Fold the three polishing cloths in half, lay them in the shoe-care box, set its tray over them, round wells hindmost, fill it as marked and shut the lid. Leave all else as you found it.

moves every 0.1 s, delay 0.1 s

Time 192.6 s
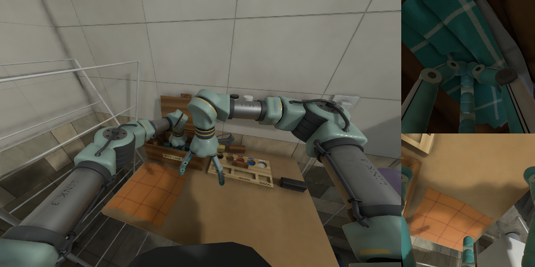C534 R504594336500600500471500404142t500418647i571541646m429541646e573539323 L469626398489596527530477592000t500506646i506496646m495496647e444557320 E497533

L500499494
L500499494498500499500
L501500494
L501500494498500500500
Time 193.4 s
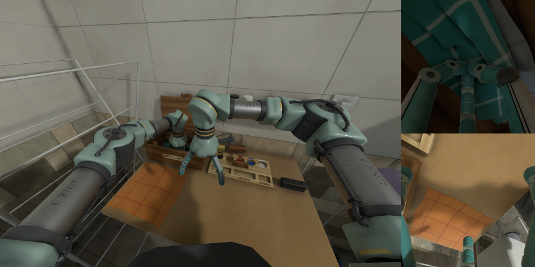C534 R504594336500600500471500404142t500418647i571541646m429541646e573539323 L470627396490597523530481593000t500507646i507496646m494496647e444557320 E497533

L501499494t500483490i478512485m522513484
L500499495498500499500t500475483i469518473m531519472
L501500495t500475483i469518472m531519471
L500500494498500499500t500475483
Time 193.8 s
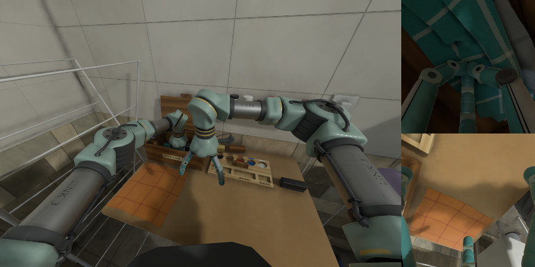C534 R504594336500600500471500404142t500418647i571541646m429541646e573539323 L470627394491597521530483594000t500505645i505497646m495496646e443557320 E497533

L501500494
L500499494498500499500m531519471
L501500494t500475483
L501500494498500499500i469518472m532519471
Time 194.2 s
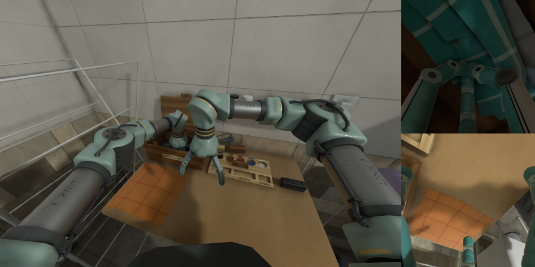C534 R504594336500600500471500404142t500418647i571541646m429541646e573539323 L471627393492598519529484594000t500505645i506497646m495496646e443557320 E497533

L501500494
hold
hold
hold
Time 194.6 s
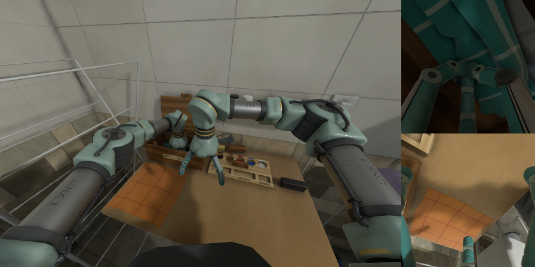C534 R504594336500600500471500404142t500418647i571541646m429541646e573539323 L471627392492598518529485594000t500505646i506497646m496496646e443557320 E497533

L500497498
L500495498500500501500
L499491499
L498489499501500501500
L497490501503500501500t500475483
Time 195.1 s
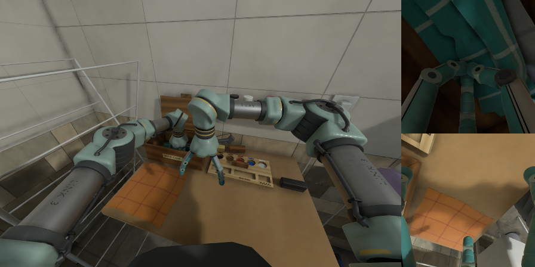C534 R504594336500600500471500404142t500418647i571541646m429541646e573539323 L471625392492598518529485594000t500505645i506496646m496496647e443556320 E497533

L496493503504500502500
L494495506505500502500
L493496509506500502500t500477485i471517476m529518475
L493498510506500501500t500484490i478513484m522514483
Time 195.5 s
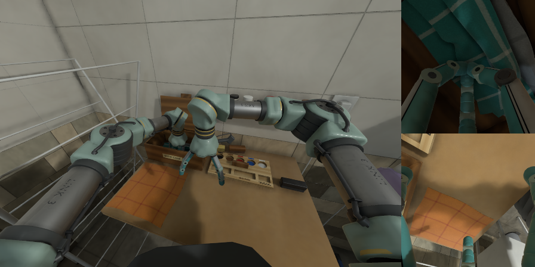C534 R504594336500600500471500404142t500418647i571541646m429541646e573539323 L469624395489597523530481594000t500505646i506496646m496496647e442555320 E497533

L494500509505501501500t500490494i485508491m515509490
L495503506504500501500t500497498i494503497m506504496
L497506503t500499499i496502498m504503498
L498507501502500500500m504503497
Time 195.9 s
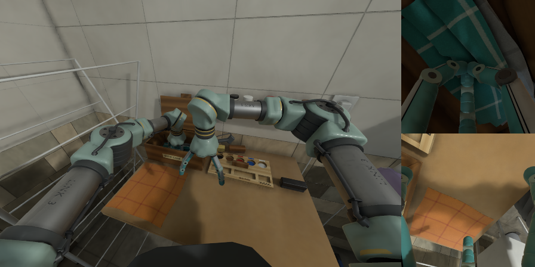C534 R504594336500600500471500404142t500418647i571541646m429541646e573539323 L467625398488595528530477592000t500507646i507496647m494495647e442556320 E497533

L499506500t500497498
Lt500492496i490505494m510506494
Lt500483489i478512483m522513483
L500499498t500474482i469518472m532519471
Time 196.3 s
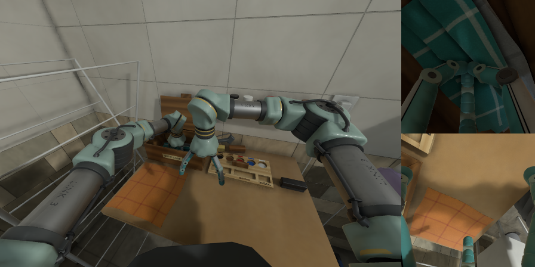C534 R504594336500600500471500404142t500418647i571541646m429541646e573539323 L467627399489595529530476592000t500505645i506497646m495496646e442558320 E497533

Li469518472m532519471
Lt500475483
hold
Li469518472
L499499498t500475483m531520471
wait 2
L500499498t500475483
hold
L500500496
L500500495499500500500
L500500494
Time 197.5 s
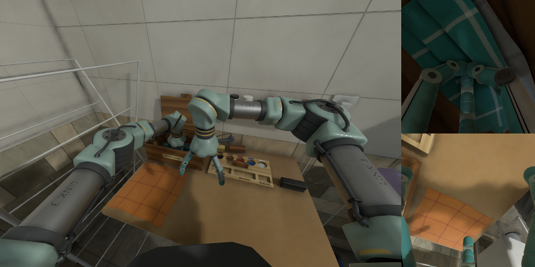C534 R504594336500600500471500404142t500418647i571541646m429541646e573539323 L467627399489595529530476592000t500505646i506496646m496496646e442558320 E497533

L501500494498500499500
L501500494
L501500494498500499500
L501500494
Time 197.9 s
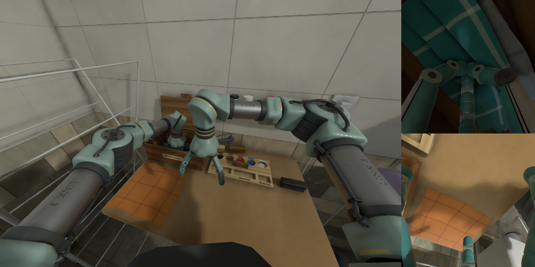C534 R504594336500600500471500404142t500418647i571541646m429541646e573539323 L468627398489596527530477593000t500505646i506496646m496496646e442558320 E497533

L501501494498500500500
L501501493
L501501493498500499500
L501501493498500499500i468518472
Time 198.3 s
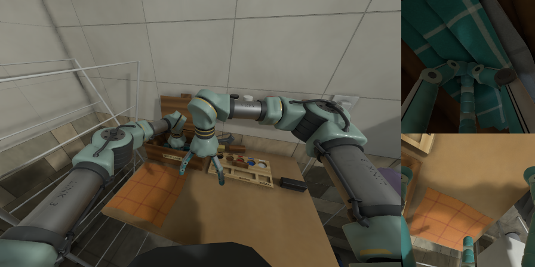C534 R504594336500600500471500404142t500418647i571541646m429541646e573539323 L468628397489596526530479593000t500505646i506497646m496496646e442558320 E497533

L501501493498500499500
L501501493498500499500
L501501493498500499500m531519471
L501501493498500499500
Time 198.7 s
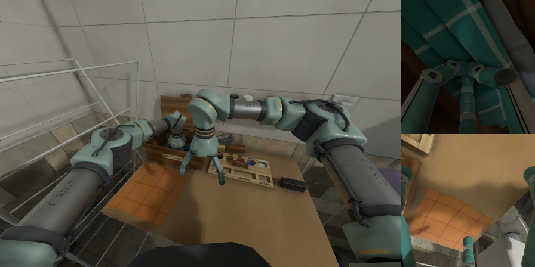C534 R504594336500600500471500404142t500418647i571541646m429541646e573539323 L468628396490597524530480593000t500505646i506497646m496496646e441557320 E497533

L501501493498500499500
L501501493498500499500
L501501493498500500500
L501501493498500500500
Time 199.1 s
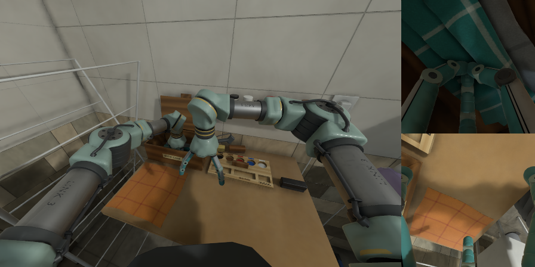C534 R504594336500600500471500404142t500418647i571541646m429541646e573539323 L469627394491597522530482594000t500505646i506497646m496496646e440557320 E497533

L501501493498500500500
L501501494498500499500
hold
hold
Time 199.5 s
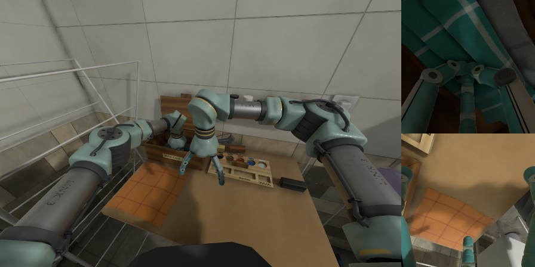C534 R504594336500600500471500404142t500418647i571541646m429541646e573539323 L469627393491598520530483594000t500505646i506497646m496496646e440557320 E497533

hold
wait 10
L500498498
L500493499
L500486500
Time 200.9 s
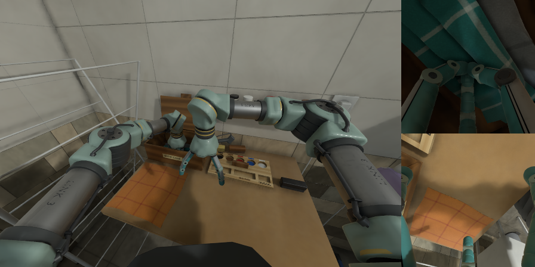C534 R504594336500600500471500404142t500418647i571541646m429541646e573539323 L469627393492598519530484594000t500505646i506496646m496496646e441557320 E497533

L499479502
L497473502500500501500
L496469502501500502500
L495467501502500503500
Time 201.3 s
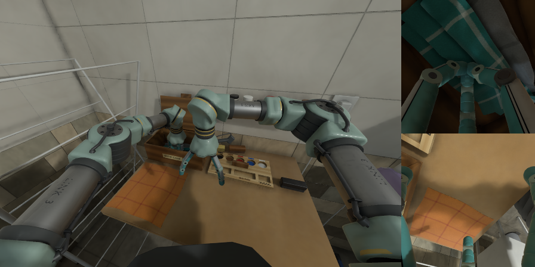C534 R504594336500600500471500404142t500418647i571541646m429541646e573539323 L468619394491598519530484594000t500505646i506496646m495496647e442552319 E497533

L494467500t500477484i471517475m529518474
L493468500502500502500t500483489i478513483m522514482
L491469500502500502500t500487492i482510487m518511487
L489470500502500503500t500492494i487507491m512507491
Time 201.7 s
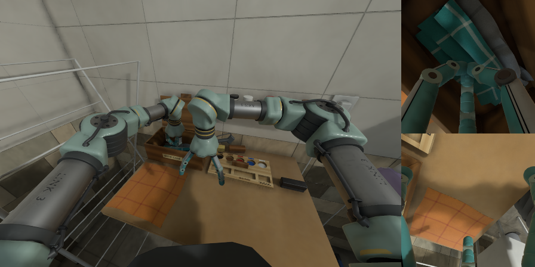C534 R504594336500600500471500404142t500418647i571541646m429541646e573539323 L466608395488597522530483594000t500505646i506496646m495496647e441545319 E497533

L487471499501499503500t500501498i497501497m502501497
L485473497501499503500t500512500i508494500m491495500
L482474495500499503500t500508501i506496501m493496501
L479475493500500504500t500512501i511493501m489493501
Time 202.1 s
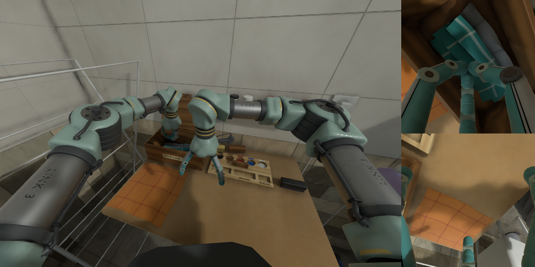C534 R504594336500600500471500404142t500418647i571541646m429541646e573539323 L462600395485596523530482594007t500512645i509494646m491494646e440541318 E497533

L477476492t500506501i507496501m493496501
L477478492500500503500t500507500i507496500m493496500
L478482492500500503500
L482486493t500504500i504499500m496499500
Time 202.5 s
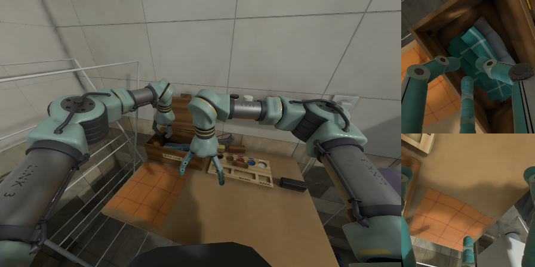C534 R504594336500600500471500404142t500418647i571541646m429541646e573539323 L453592393481596523531484594028t500522646i519488647m481488647e433534316 E497533

L487490494t500502500m498500500
L492493496500499501500i501500500
hold
Lt500499501m500501500
